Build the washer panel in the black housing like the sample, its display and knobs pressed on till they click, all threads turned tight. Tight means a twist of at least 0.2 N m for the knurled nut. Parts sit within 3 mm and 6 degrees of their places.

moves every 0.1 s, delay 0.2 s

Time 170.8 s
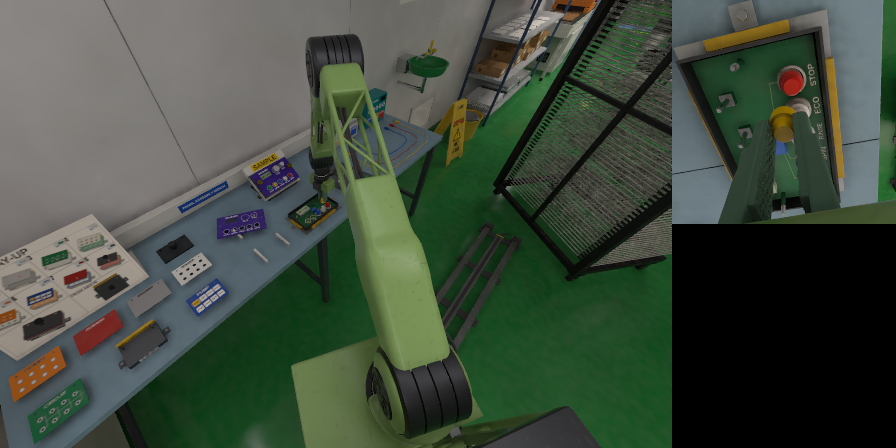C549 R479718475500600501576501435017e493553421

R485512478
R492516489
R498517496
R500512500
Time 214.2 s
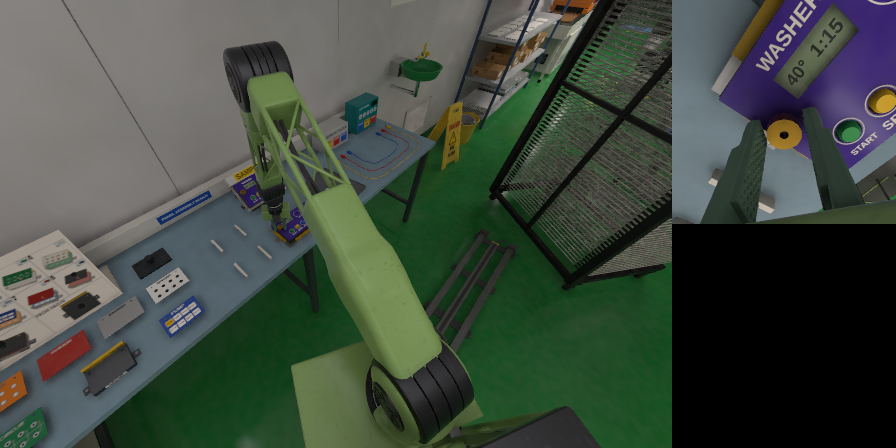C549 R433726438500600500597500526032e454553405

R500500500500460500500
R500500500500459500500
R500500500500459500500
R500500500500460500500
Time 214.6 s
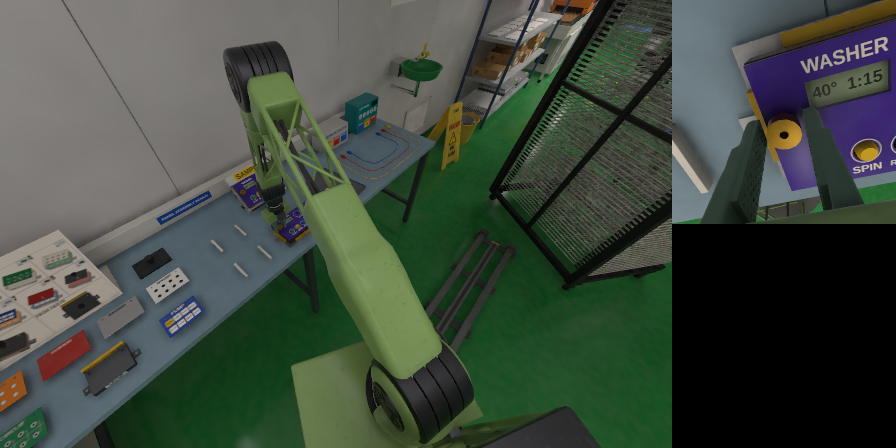C549 R433726438500600500563500577032e454553405

R500500500501460500500
R500500500501460500500
R500500500500460500500
R500500501500460500500
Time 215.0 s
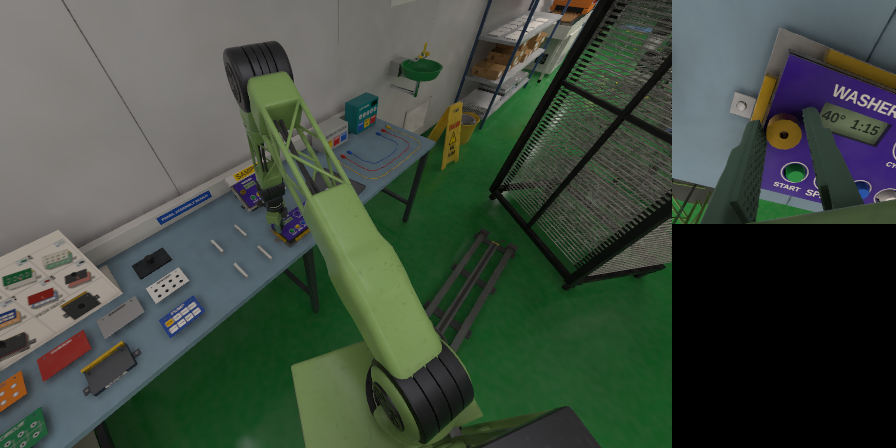C549 R433726438500600500506500600032e454553404

R500500500500460500500
R500500500500459500500
R500500500500459500500
R500500500500460500500
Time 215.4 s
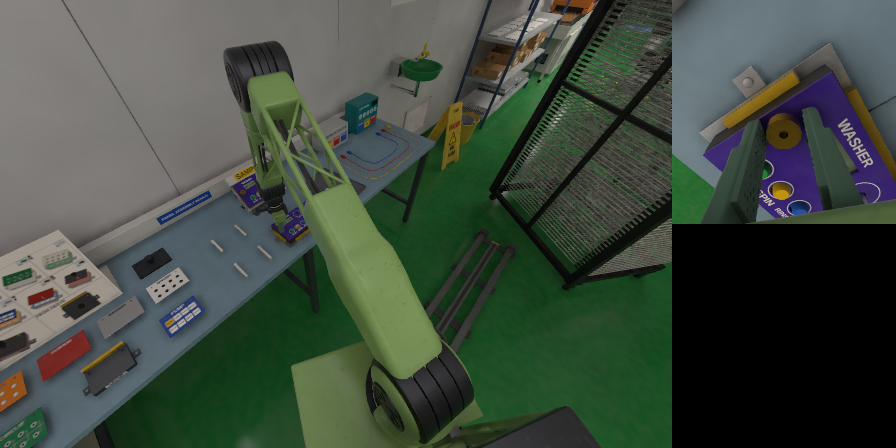C549 R433726438500600500447500585032e454553405

R500500500500460500500
R500500500500460500500
R500500500501460500500
R500500500501460500500
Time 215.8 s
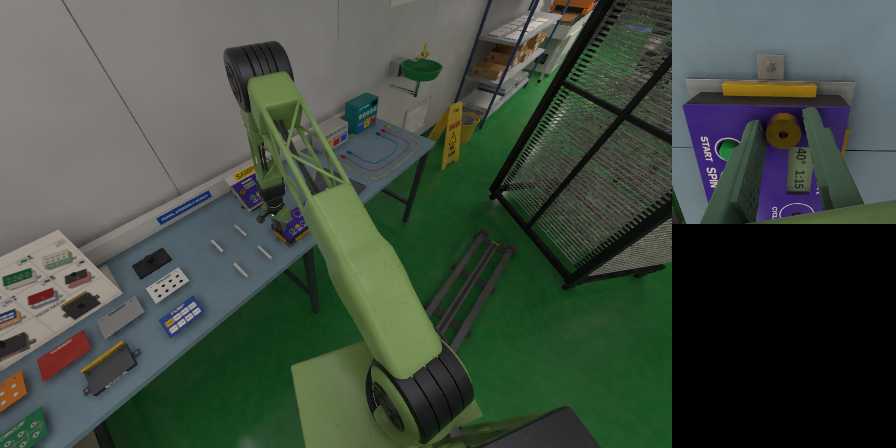C549 R433726438500600500407500538032e454553405

R500500500500459500500
R500500500500465500484
R500500500500494500500
R500500500500525500500
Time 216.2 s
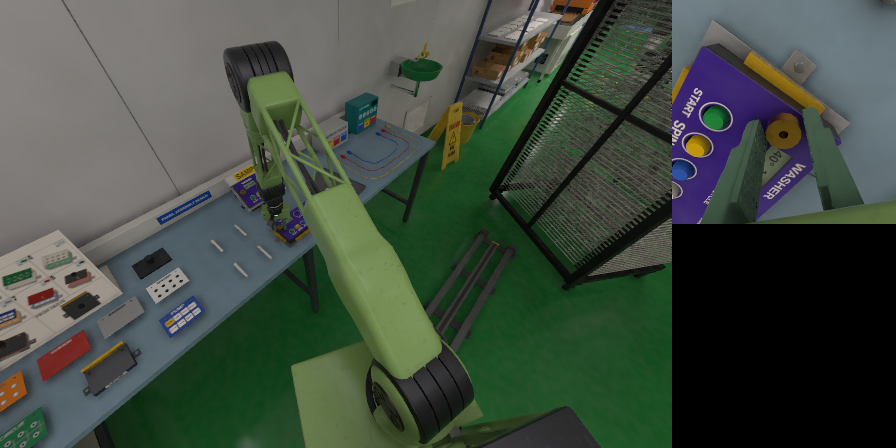C549 R433726438500600500403500477032e454553405

R500500500500539500500
R500500500500541500500
R500500500500541500500
R500500500500541500500
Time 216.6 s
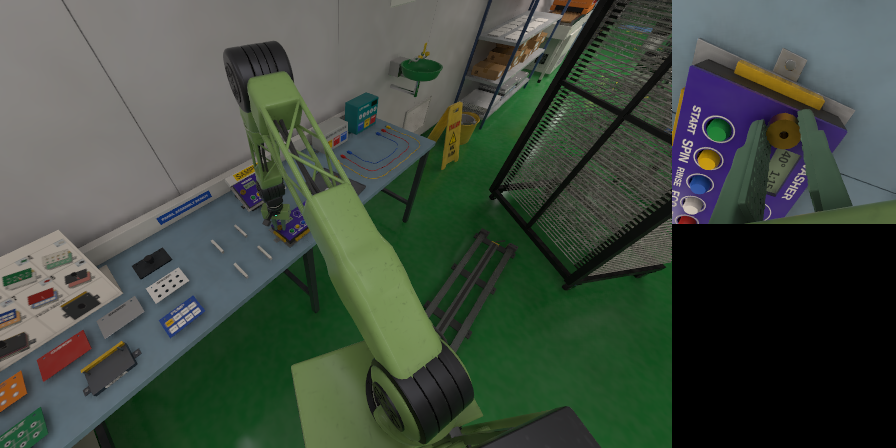C549 R433726438500600500401500513024e454553405

R500500500500540500500
R500500500500540500500
R500500500500541500500
R500500500500541500500
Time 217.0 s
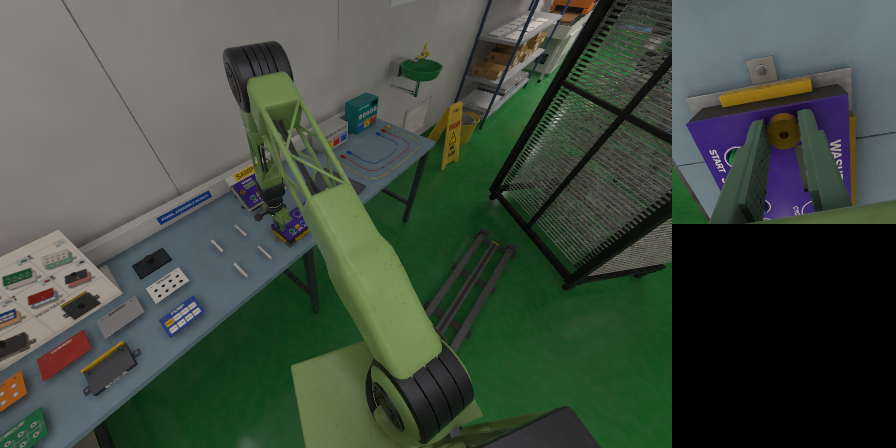C549 R433726438500600500433500574024e454553404

R500500500500540501500
R499500500500540501500
R500500500500540500500
R500500500500541500500
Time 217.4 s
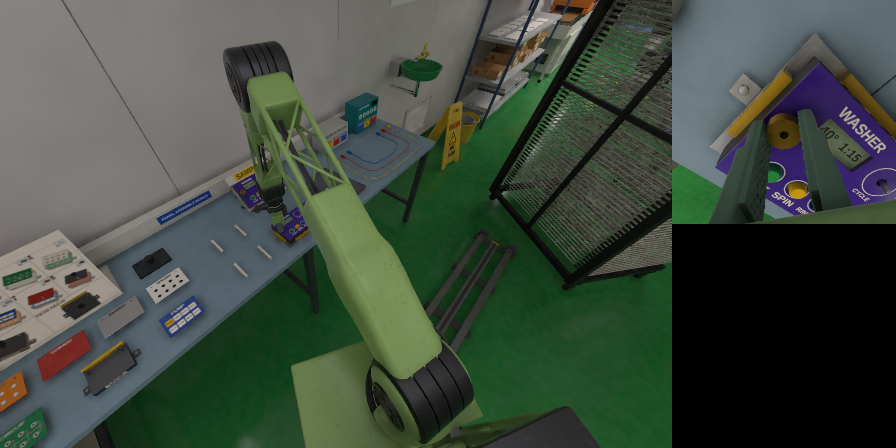C549 R433726438500600500481500598024e454553404

R500500500500541500500
R500500500500540500500
R500500500500540500500
R500500500500541501500
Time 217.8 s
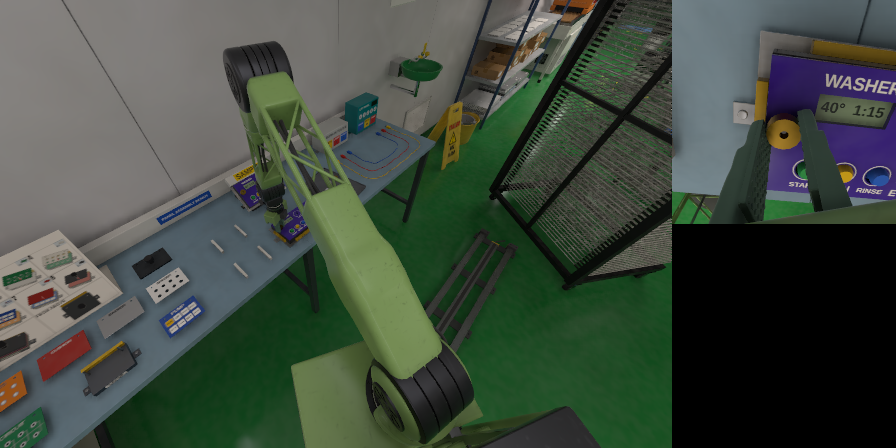C549 R433726438500600500549500587024e454554404

R500500500500541501500
R500500500500540500500
R500500500499540500500
R500500500499541500500
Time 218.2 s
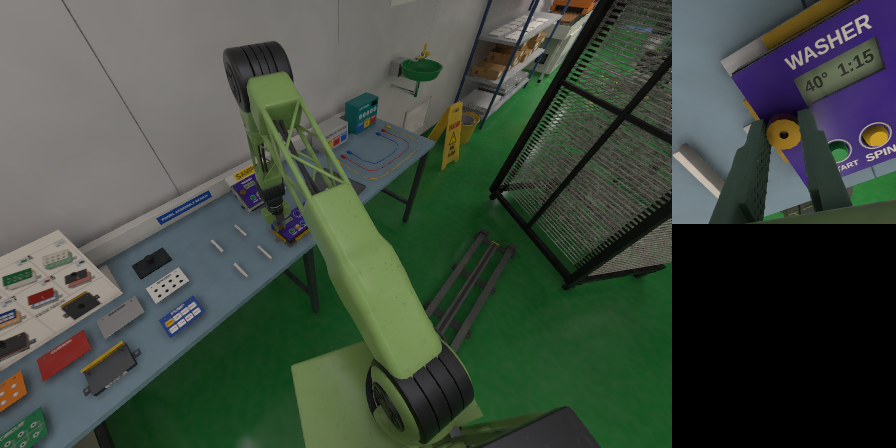C549 R433726438500600500587500549024e454553404

R500500500500541500500
R500500500500540501500
R500500500500540501500
R500500500500540500500
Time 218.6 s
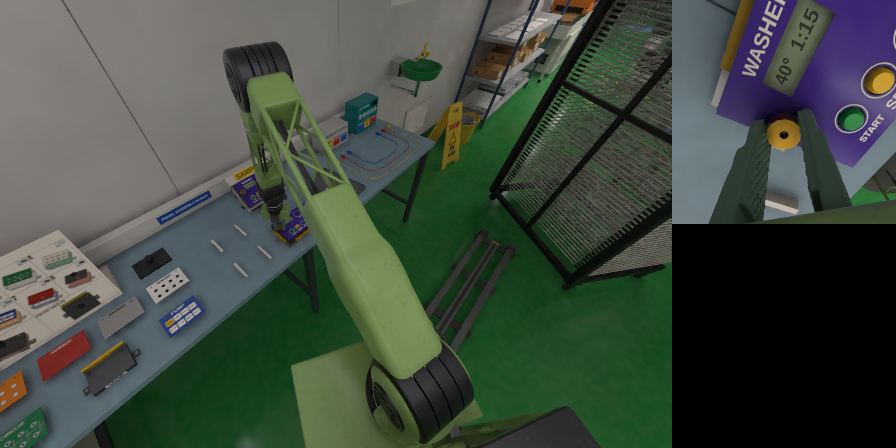C549 R433726438500600500599500489024e454554405

R500500500500541500500
R500500500500541500500
R500500500500540500500
R500500500500540500500
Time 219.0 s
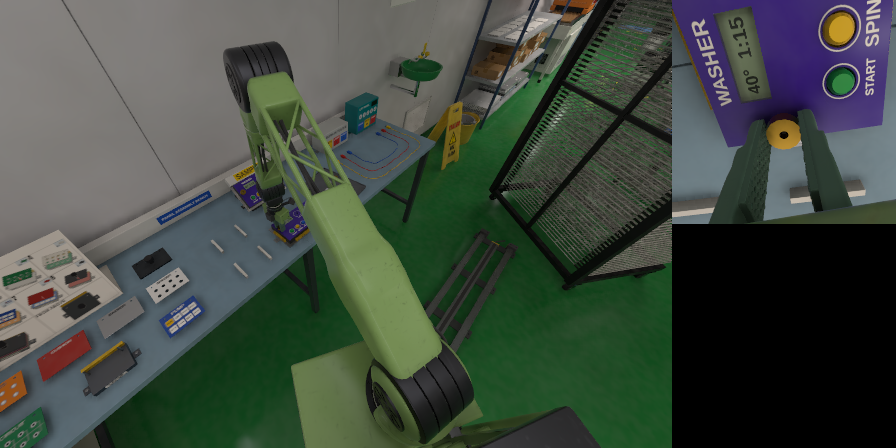C549 R433726438500600500574500433024e454554405

R500500500500541500500
R500500500500541500500
R500500500500540500500
R500500500500540500500
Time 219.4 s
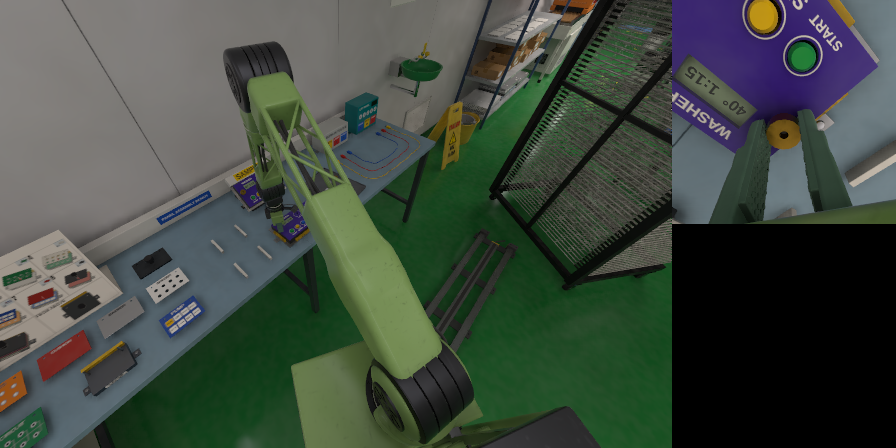C549 R433726438500600500513500401024e454554405

R500500500500540500500
R500500500500541500500
R500500500500541500500
R500500500500537500500
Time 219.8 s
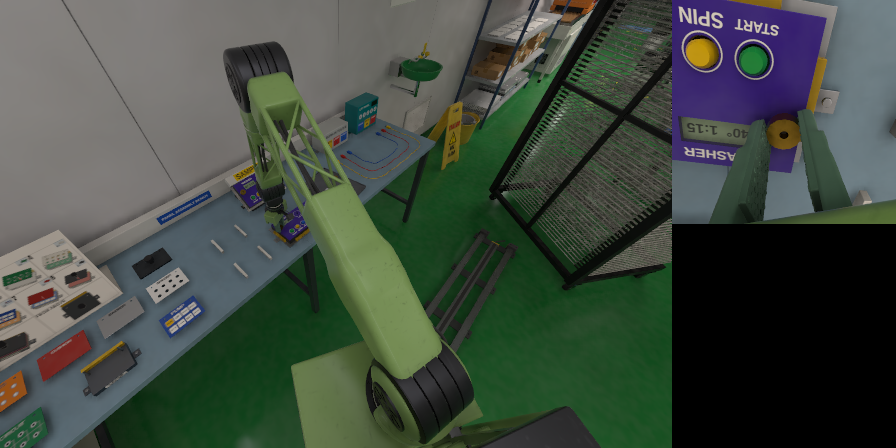C549 R433726438500600500460500408024e454554405

R500500500500523500500
hold
hold
hold
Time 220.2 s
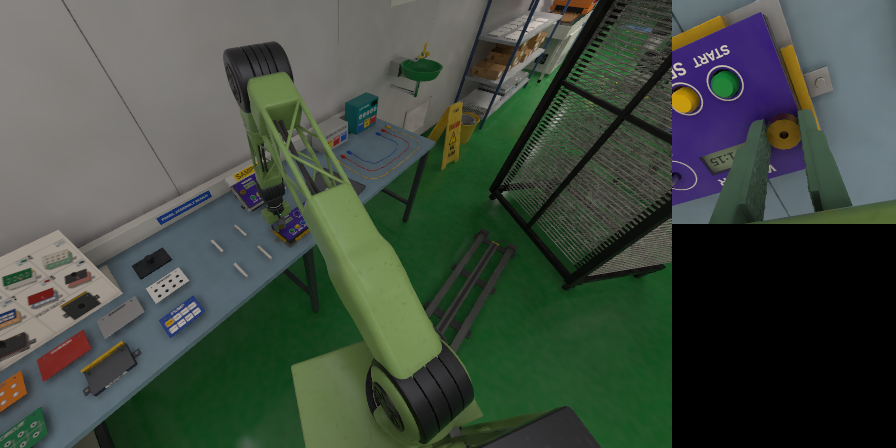C549 R433726438500600500425500434024e454554405

R500500500500483500510
R500500500500466500507
R500500500500460500500
R500500500500459500500
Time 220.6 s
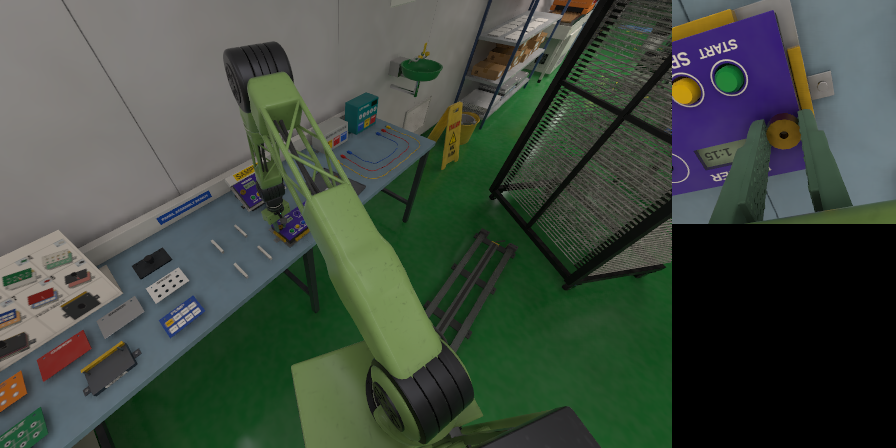C549 R433726438500600500438500422028e454554405

R500500500500459500500
R500500500500460500500
R500500500500460500500
R500500500500459500500
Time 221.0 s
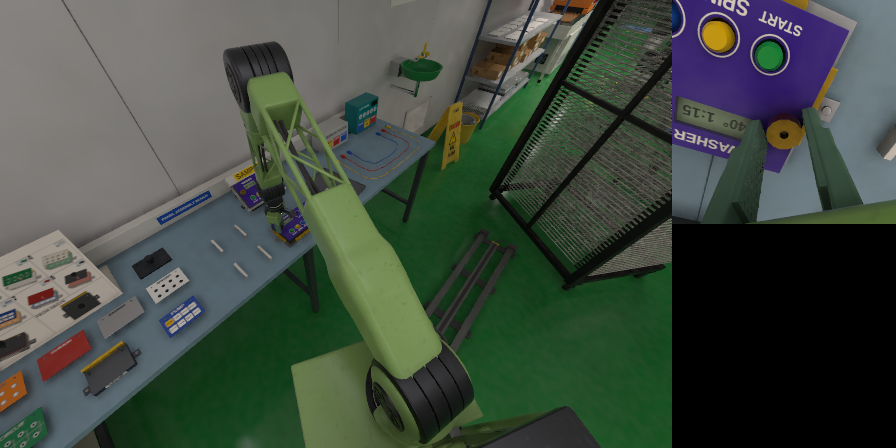C549 R433726438500600500503500400032e454554405

R500500500500459500500
R500500500500460500500
R500500500500460500500
R500500500500460500500
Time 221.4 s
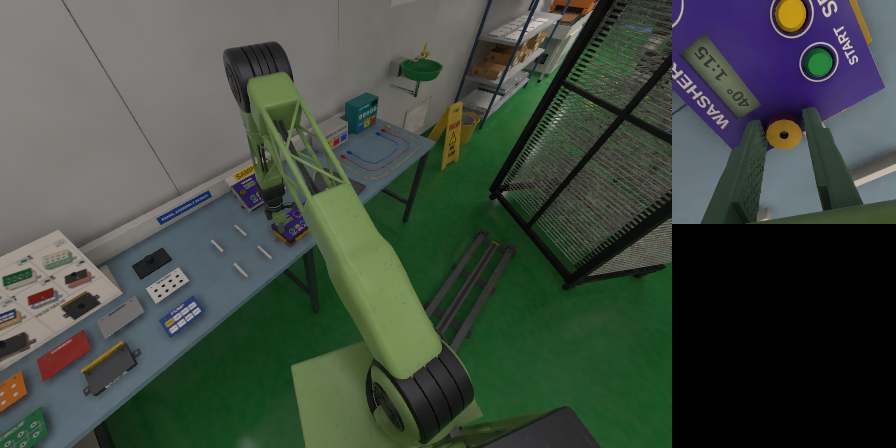C549 R433726438500600500561500421032e454554405

R500500500500460500500
R500500500500459500500
R500500500500459500500
R500500500500460500500
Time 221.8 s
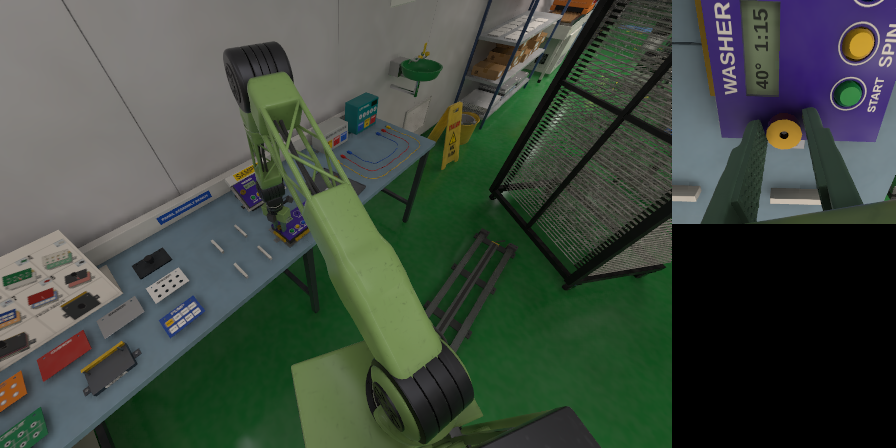C549 R433726438500600500593500464032e454554405

R500500500500460500500
R500500500500459500500
R500500500500459500500
R500500500500460500500
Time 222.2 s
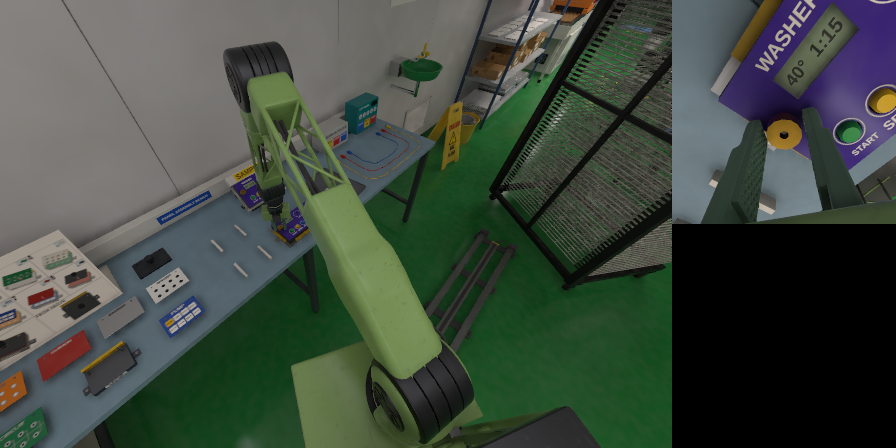C549 R433726438500600500597500525032e454554405

R500500500500460500500
R500500500500460500500
R500500500500460500500
R500500500500459500500
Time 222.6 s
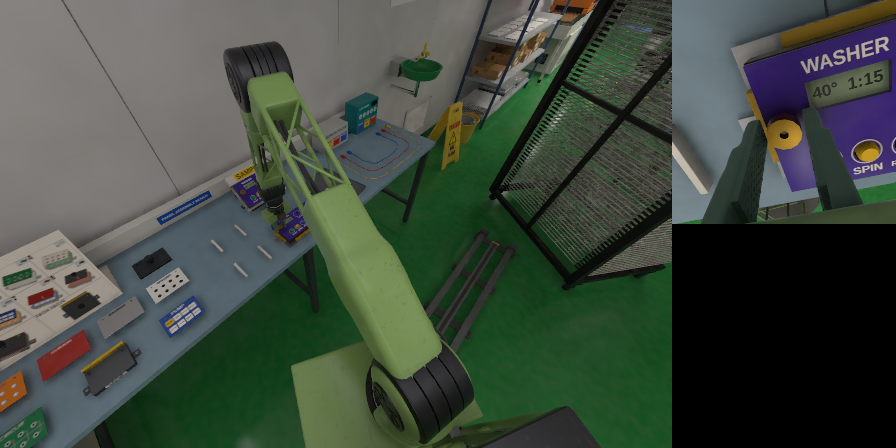C549 R433726438500600500558500582032e454554405

R500500500500459500500
R500500500501460500500
R500500500501460500500
R500500500500459500500
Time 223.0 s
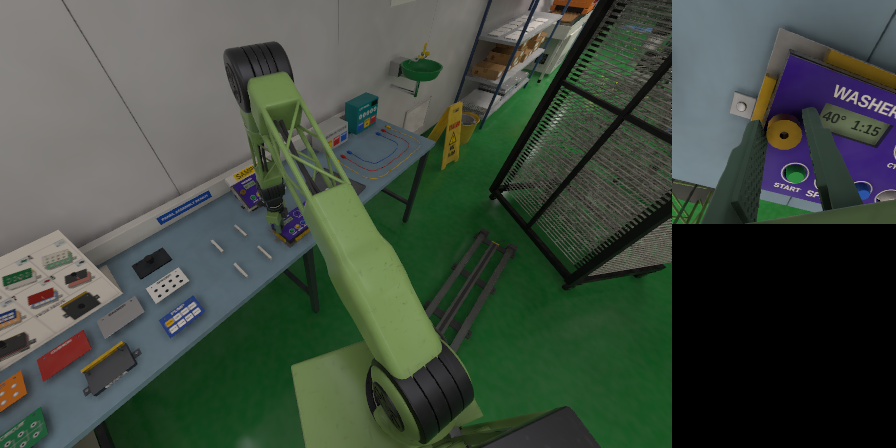C549 R433726438500600500506500600032e454554405

R500500500500459500500
R500500500500460500500
R500500500500460500500
R500500501500460500500
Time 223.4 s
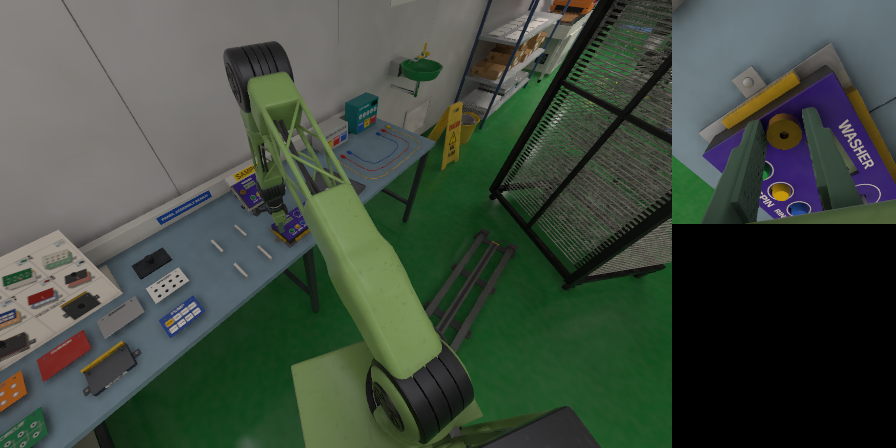C549 R433726438500600500440500580032e454554405

R500500500500460500500
R500500500500459500500
R500500500501459500500
R500500500501460500500
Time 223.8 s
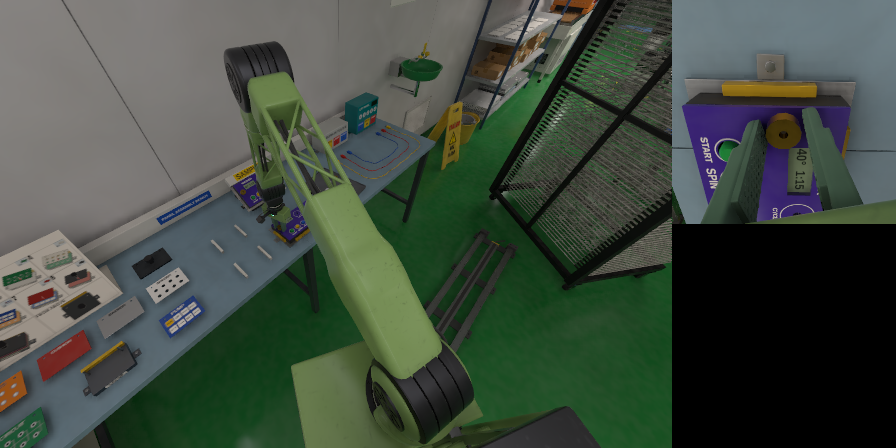C549 R433726438500600500407500538032e454554405

R500499500500460500500
R500500500500465500485
R500500500500494500500
R500500500500525500500
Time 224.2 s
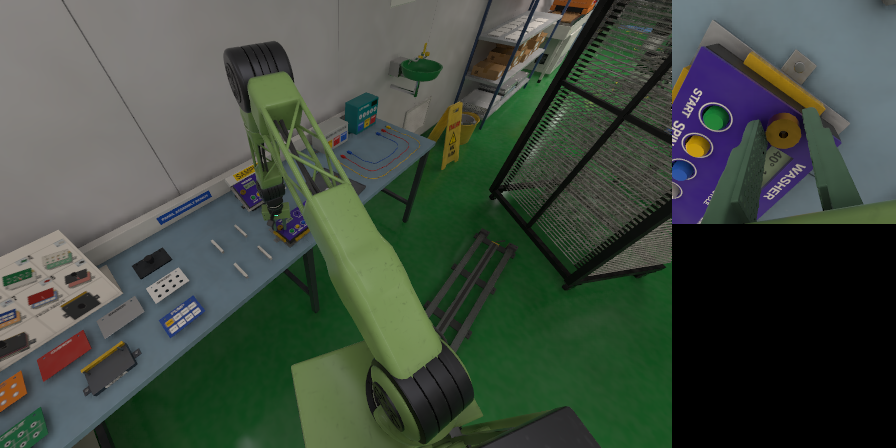C549 R433726438500600500404500472031e454554405

R500500500500539500500
R500500500500541500500
R500500500500541500500
R500500500500540500490
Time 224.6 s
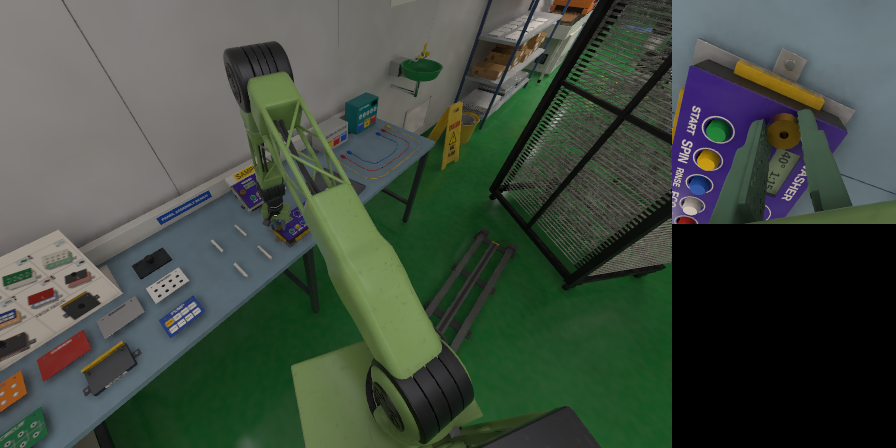C549 R433726438500600500401500513024e454554405

R500500500500540500500
R500500500500541500500
R500500500500541500500
R500500500500540500500
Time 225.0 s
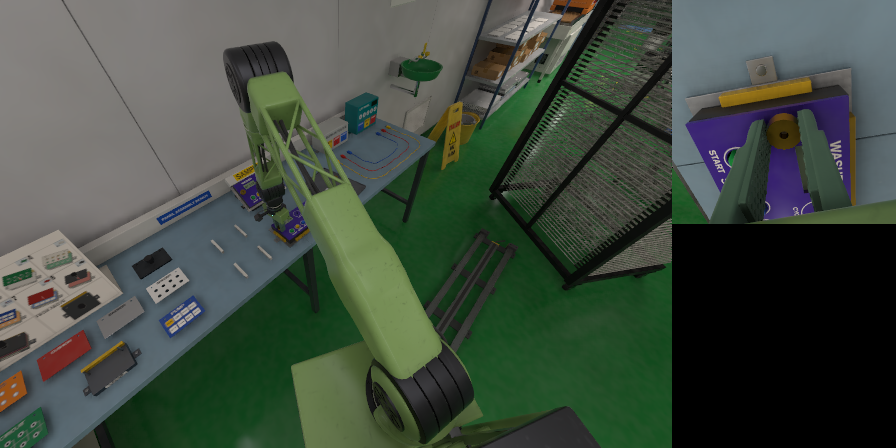C549 R433726438500600500427500568024e454554405

R500500500500540500500
R500500500500541500500
R500500500500541501500
R500500500500540501500
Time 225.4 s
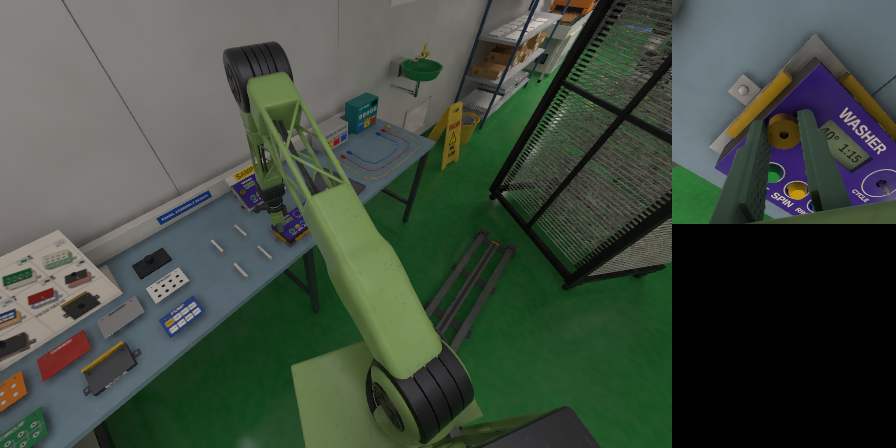C549 R433726438500600500489500599024e454554405

R500500500500540500500
R500500500500541500500
R500500500500541500500
R500500500500540500500
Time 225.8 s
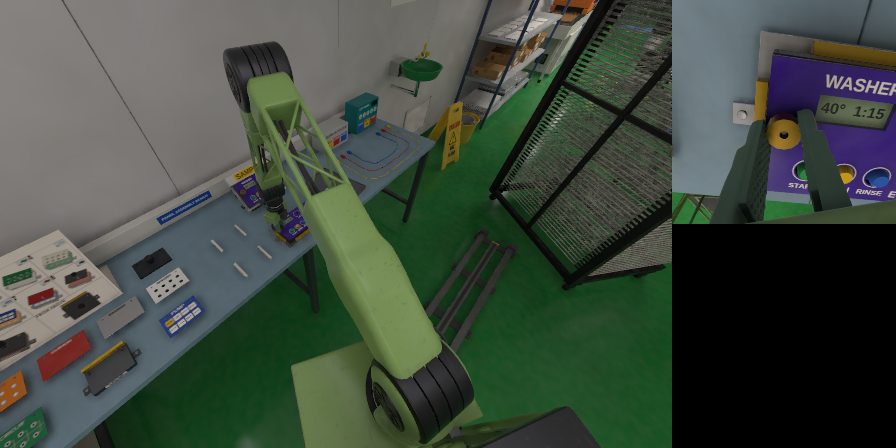C549 R433726438500600500542500591024e454554405

R500500500500540501500
R500500500500540501500
R500500500499541500500
R499500500499541501500
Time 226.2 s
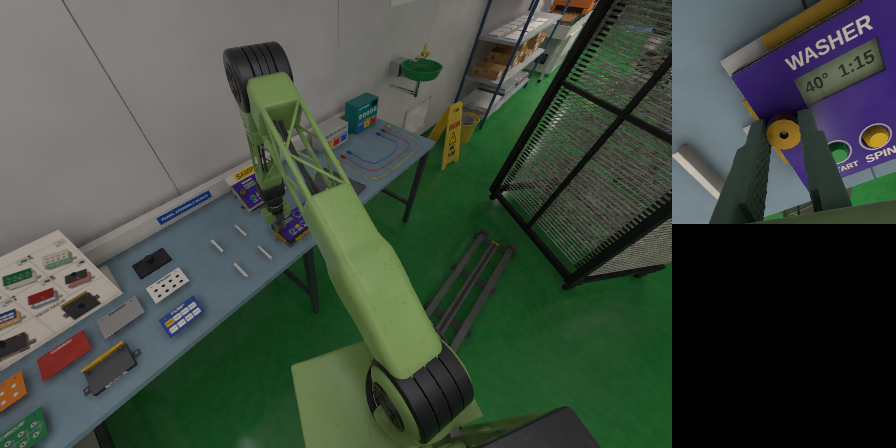C549 R433726438500600501587500550024e454554405

R500500500500540501500
R500500500500540500500
R500500500500541500500
R500500500500541501500
